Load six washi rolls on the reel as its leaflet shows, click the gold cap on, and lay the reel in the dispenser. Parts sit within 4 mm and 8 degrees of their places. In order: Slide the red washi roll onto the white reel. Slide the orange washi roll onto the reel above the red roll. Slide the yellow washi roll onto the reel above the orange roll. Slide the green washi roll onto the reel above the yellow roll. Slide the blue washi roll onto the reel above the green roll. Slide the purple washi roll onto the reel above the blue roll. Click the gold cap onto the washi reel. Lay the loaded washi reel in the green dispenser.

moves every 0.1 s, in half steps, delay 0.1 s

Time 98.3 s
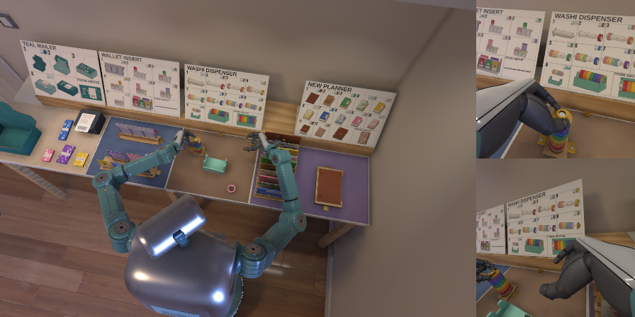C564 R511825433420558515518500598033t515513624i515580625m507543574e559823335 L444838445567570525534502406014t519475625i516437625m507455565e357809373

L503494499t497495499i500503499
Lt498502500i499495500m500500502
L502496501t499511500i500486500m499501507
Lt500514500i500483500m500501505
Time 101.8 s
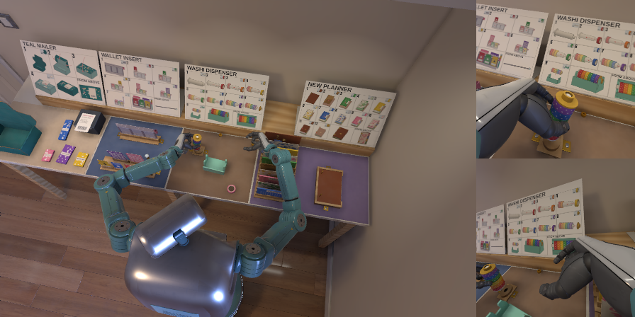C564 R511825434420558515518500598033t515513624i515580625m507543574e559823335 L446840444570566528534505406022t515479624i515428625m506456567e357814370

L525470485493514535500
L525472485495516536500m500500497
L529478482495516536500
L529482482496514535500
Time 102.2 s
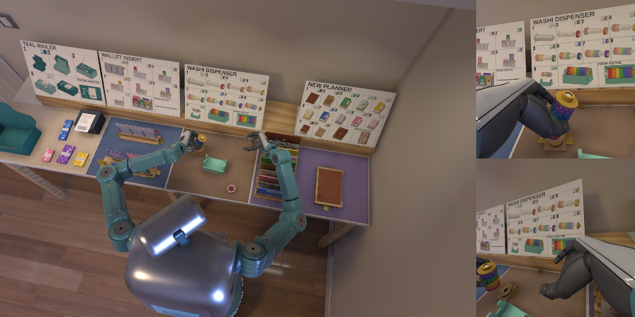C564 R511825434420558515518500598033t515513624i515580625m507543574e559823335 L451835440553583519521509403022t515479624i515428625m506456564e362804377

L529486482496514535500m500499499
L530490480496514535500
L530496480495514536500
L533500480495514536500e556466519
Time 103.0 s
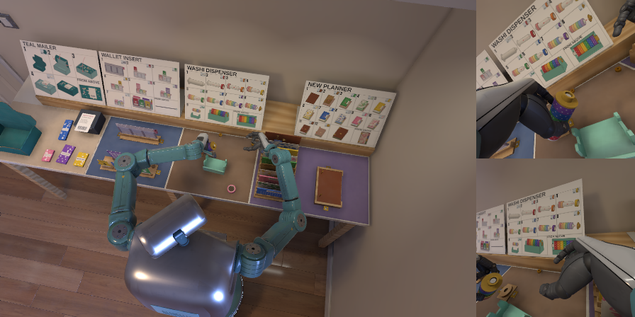C564 R511825434420558515518500598033t515513624i515580625m507543574e559823335 L462835431508600506496506400022t515479624i515428625m506455563e384792386

L532518481496514535500
L533522480496514535500
L530524480496514535500
L527526481496514535500
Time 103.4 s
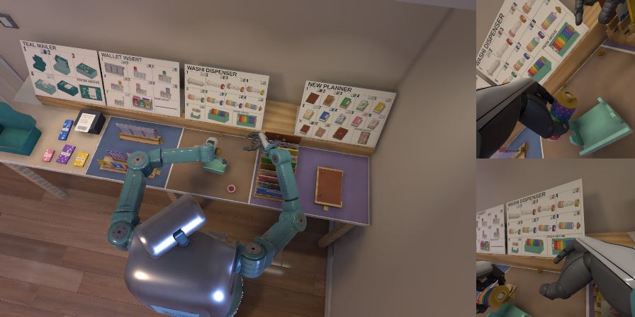C564 R511825434420558515518500598033t515513624i515580625m507543574e559823335 L467839427483598503485500401022t515479624i515428625m506455563e398789387

L526526483496514535500
L524524486495514532500e565494487
L519520488496512528500e554498487
L512514491498508520500e537506489
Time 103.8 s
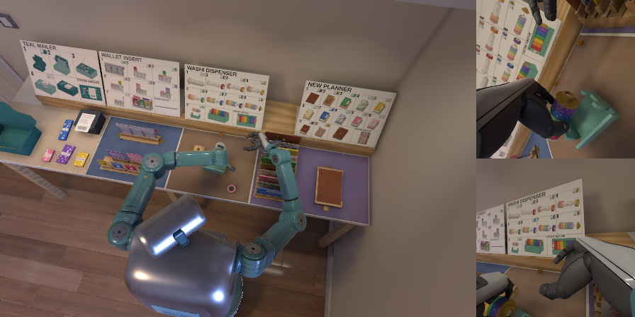C564 R511825434420558515518500598033t515513624i515580625m507543574e559823335 L472844424460592503476492403022t515479624i515428625m506455563e412789385

L507508495500506512500e520510493
L503502499500502504500
hold
hold
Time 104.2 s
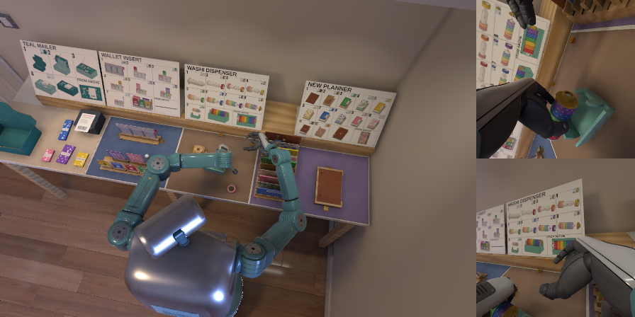C564 R511825434420558515518500598033t515513624i515580625m507543574e559823335 L473846423453588503473489404022t515479624i515428625m506455563e417790383

hold
L501502498501500503500
L503506495
L504508493502502504500e506516497
L502508497501502503500e506522497
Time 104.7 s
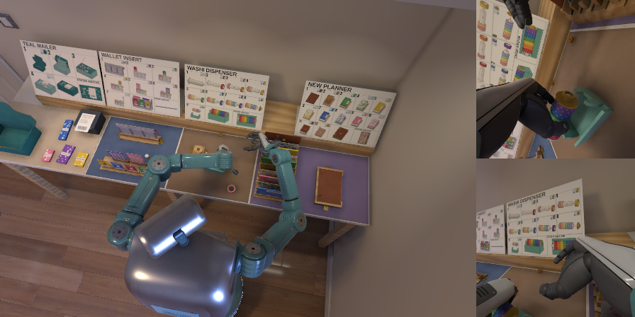C564 R511825434420558515518500598033t515513624i515580625m507543574e559823335 L473846423452588504474489404022t515479624i515428625m506455563e418790383

L501510498e504518498
L500510500
L500510500
L497508501
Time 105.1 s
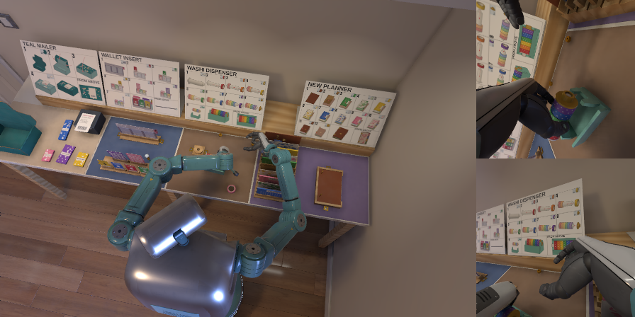C564 R511825434420558515518500598033t515513624i515580625m507543574e559823335 L473848422451587504473489404022t515479624i515428625m506455563e419794382

L497506501
L499508502
L500510500501498503500
L503510499501500505500
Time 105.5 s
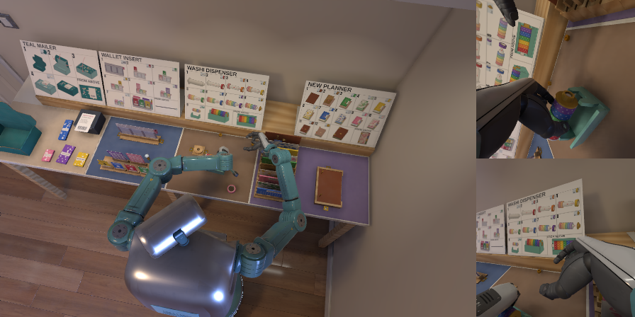C564 R511825434420558515518500598033t515513624i515580625m507543574e559823335 L473850423451587504473489404022t515479624i515428625m506455563e418795382

L503508499501500505500
hold
hold
hold
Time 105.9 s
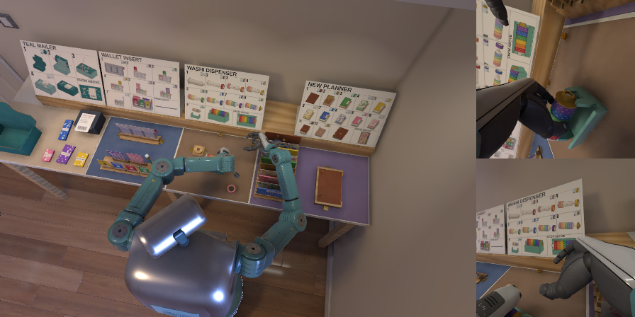C564 R511825434420558515518500598033t515513624i515580625m507543574e559823335 L473852422448585504474489404022t515479624i515428625m506455563e420796381

hold
L500502500501500503500
L500506500
L500510500
L500512500
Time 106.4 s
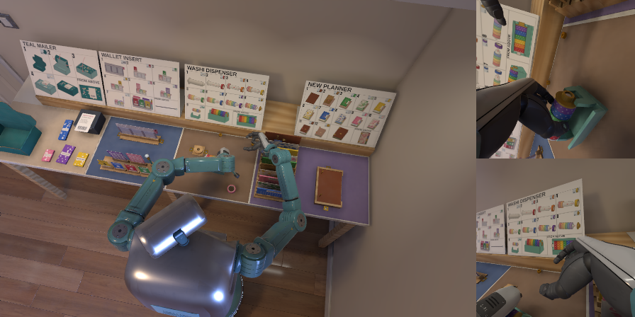C564 R511825434420558515518500598033t515513624i515580625m507543574e559823335 L473852422447585505474489404022t515479624i515428625m506455563e421796381

L500512500e500518496
L501510498e500522496
L500510500
L500510500
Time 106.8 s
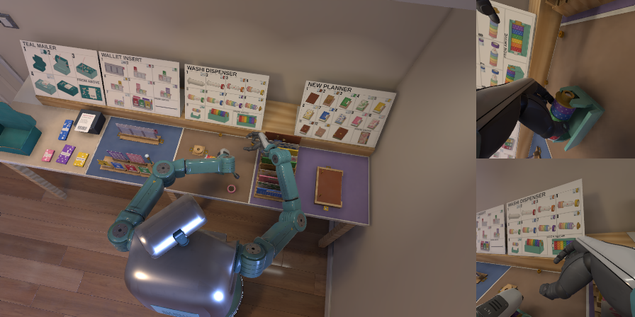C564 R511825434420558515518500598033t515513624i515580625m507543574e559823335 L473855422447585504474489404022t515479624i515428625m506455563e421799380

L500508500502500501500
L500508500
L500506500
hold
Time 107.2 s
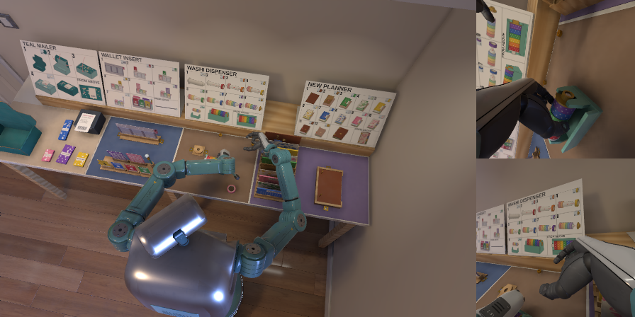C564 R511825434420558515518500598033t515513624i515580625m507543574e559823335 L473857423447585505474489404022t515479624i515428625m506455563e421800380

hold
Lt501482496i503518496
Lt500494499i501506499
L500500500t500501500i500499500
Lt500501500i499499500
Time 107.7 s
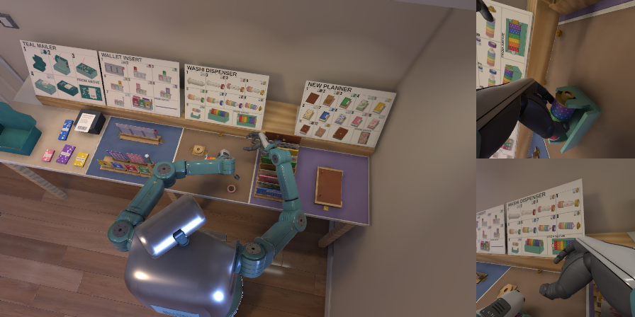C564 R511825434420558515518500598033t515513624i515580625m507543574e559823335 L473857422447585505474489404023t515479624i515427625m506455563e421801380

Lt500502500i499499500
Lt500502500i500498500
Lt500505500i500495500m500500502
Lm500501506
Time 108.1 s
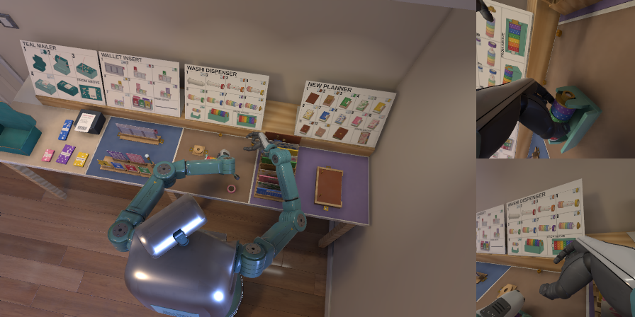C564 R511825434420558515518500598033t515513624i515580625m507543574e559823335 L473857422447585505474489404027t515482624i514425625m506455563e421801380

Lm500502507
Lm500501507
L500498500m500500506
L500486500i501500500
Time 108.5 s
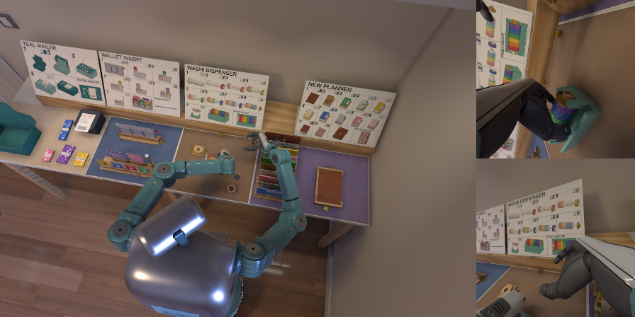C564 R511825434420558515518500598033t515513624i515580625m507543574e559823335 L473857422447585505474489404032t515486624i514420625m506457570e421801380

L500470500
L500452500m500500501
L500438500
L500428500
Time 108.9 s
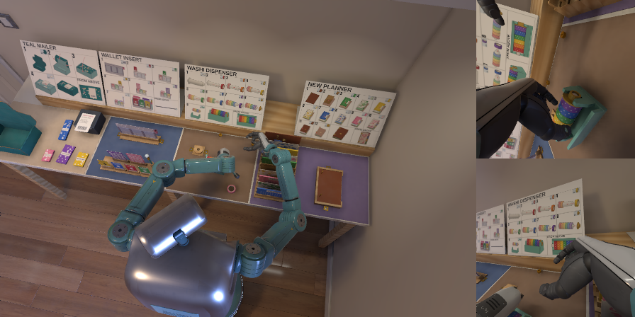C564 R511825434420558515518500598033t515513624i515580625m507543574e559823335 L473851422447585505474489404032t515486624i515420625m506457574e421798381

L499426502
L500440500
L500460500
L500480500
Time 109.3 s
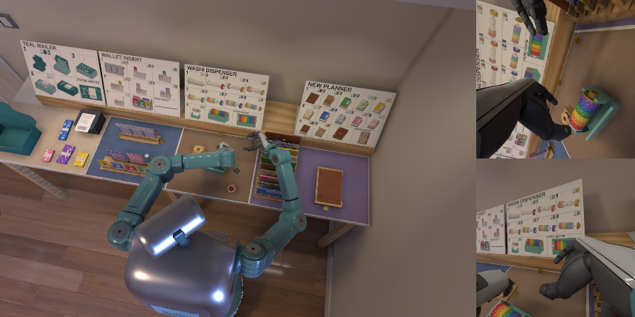C564 R511825434420558515518500598033t515513624i515580625m507543574e559823335 L473837422447585505474490404032t515486624i515420625m506457574e420791382

hold
hold
hold
hold
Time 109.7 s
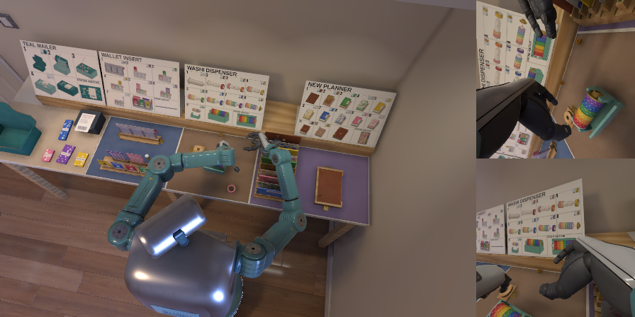C564 R511825434420558515518500598033t515513624i515580625m507543574e559823335 L473834422447585505474489404032t515486624i515420625m506457574e420790382

hold
hold
hold
hold
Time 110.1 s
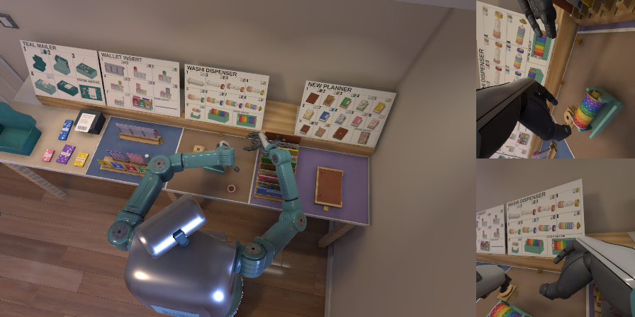C564 R511825434420558515518500598033t515513624i515580625m507543574e559823335 L473834422447585505474489404032t515486624i515420625m506457574e420790382

hold
hold
hold
hold
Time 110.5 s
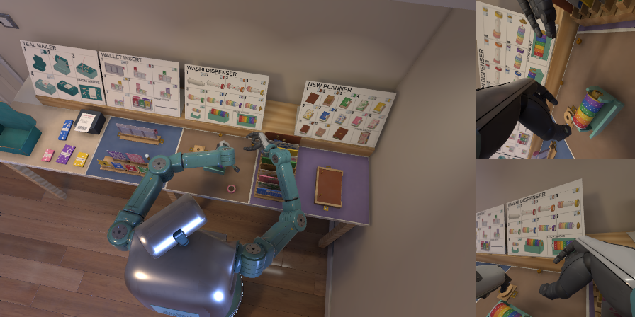C564 R511825434420558515518500598033t515513624i515580625m507543574e559823335 L473834422447585505474489404032t515486624i515420625m506457574e420790382

done
